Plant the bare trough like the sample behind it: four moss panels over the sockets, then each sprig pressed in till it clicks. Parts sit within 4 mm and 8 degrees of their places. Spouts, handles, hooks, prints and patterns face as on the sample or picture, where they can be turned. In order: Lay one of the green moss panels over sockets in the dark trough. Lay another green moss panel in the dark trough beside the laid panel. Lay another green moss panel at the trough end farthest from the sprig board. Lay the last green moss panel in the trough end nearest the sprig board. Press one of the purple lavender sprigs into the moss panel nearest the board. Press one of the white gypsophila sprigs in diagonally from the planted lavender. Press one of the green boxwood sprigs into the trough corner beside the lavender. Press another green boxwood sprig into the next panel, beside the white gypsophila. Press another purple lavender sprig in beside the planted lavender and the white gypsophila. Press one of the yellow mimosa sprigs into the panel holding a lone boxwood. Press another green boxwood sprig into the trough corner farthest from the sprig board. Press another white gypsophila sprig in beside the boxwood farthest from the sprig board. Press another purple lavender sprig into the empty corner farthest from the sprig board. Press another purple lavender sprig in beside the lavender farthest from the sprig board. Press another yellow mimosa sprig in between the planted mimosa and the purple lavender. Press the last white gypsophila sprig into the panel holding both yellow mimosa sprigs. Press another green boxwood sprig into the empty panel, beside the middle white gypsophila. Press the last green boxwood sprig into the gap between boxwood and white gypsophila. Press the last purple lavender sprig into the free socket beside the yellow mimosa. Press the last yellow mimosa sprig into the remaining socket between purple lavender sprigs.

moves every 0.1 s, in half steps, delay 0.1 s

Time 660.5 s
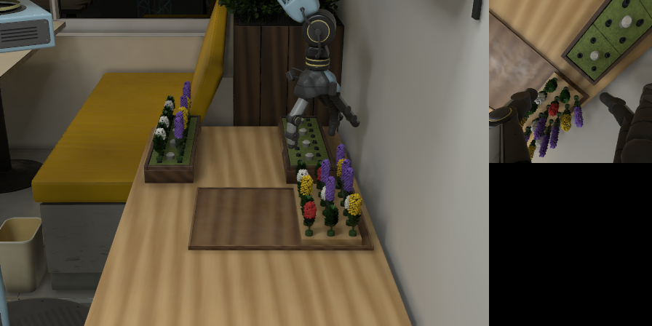C523 R546657661500600500574500567114t500427676i530625657m500564678r470625657e464506670

R506490453500460500500t500508499m500488500e503496458
R507490451500460500500t500508500m500488500
R507490451500460500500t500509500m500488500
R507492451500460500500t500509500m500488500
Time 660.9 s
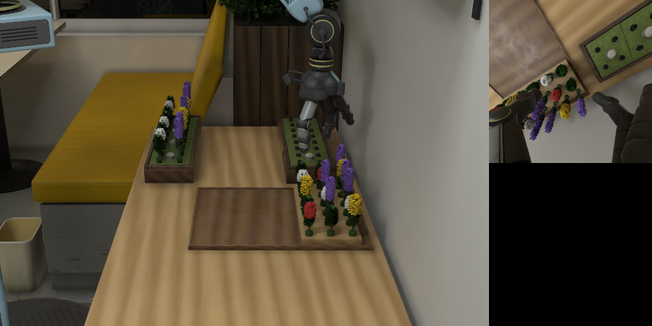C523 R547655650500600500549500587090t500436676i530625657m500549678r470625657e464505659

R505492450500460500500t500510500m500488500
R505492450502458501500t500510500m500488500
R504492452502458501500t500510500m500495500
R507492451500460500500t500510500m500495500
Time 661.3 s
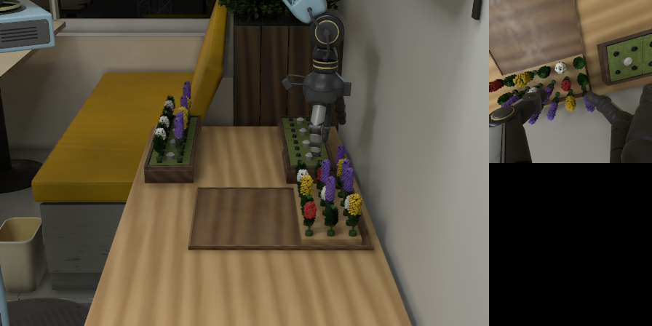C523 R548654641500600500525500597068t500445676i530625657m500537678r470625657e464505651

R507494451500460500500t500510500m500496500
R507494451500460500500t500511500
R506498453500462500500t500512500
R506500457500464500500t500512500m500497500
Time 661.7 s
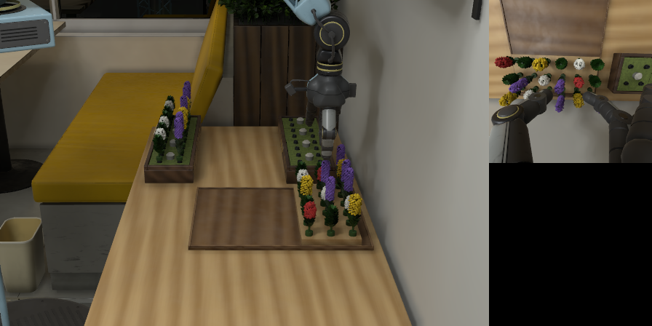C523 R550653630500600500494500600051t500458676i530625657m500533678r470625657e464506639

R504504468500472500500t500512500m500495500
R502504480500482500500t500507500m500495500
R501502489t500506500m500495500
Rt500502500m500498500
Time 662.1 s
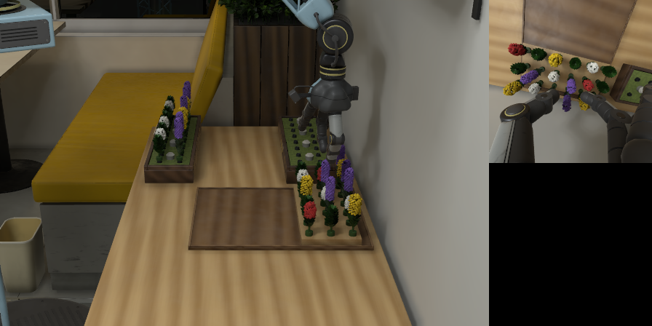C523 R551653625499600500480500598036t500468676i530625657m500528678r470625657e464508635

Rt500505499i500498501m500494499r500498501
Rt500503500i500500499m500499500r500500499
Rt500504499i500499501m500495499r500499501
Rt500501500i500502499m500502500r500502499
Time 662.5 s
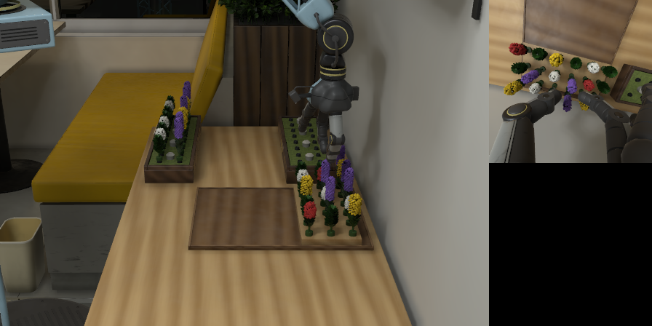C523 R551653625499600500480500598029t500472676i530624657m500524678r470624657e464508635

hold
hold
R498504503
R498508508r500501499
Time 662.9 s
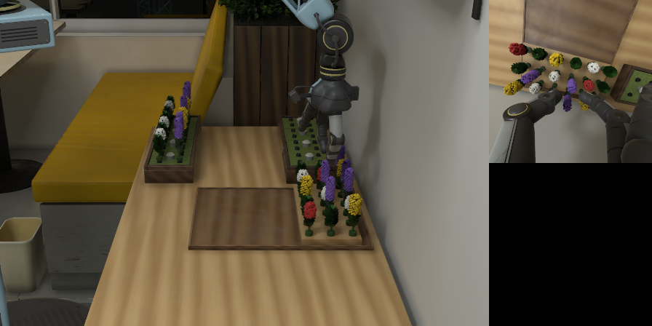C523 R551653625500600500480500598030t500472676i530624658m500526678r470624658e464508635

R498516508
R498524503
R498530499
R500532500
